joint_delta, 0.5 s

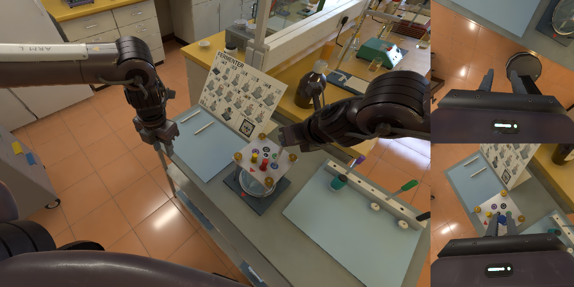R joints 112 41 -111 116 -50 -12 131, 535 -60 328, 49 30 -82, 53 -85 0, 16. L joints 120 59 -125 115 -76 10 -48, 430 279 272, 0 0 -100, -19 -98 0, 37. Torso joints 824. Base. Camera 129 23 750, 60 18 -78, 29 -96 0

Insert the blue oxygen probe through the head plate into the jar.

R486500494498512486491484 B500500500
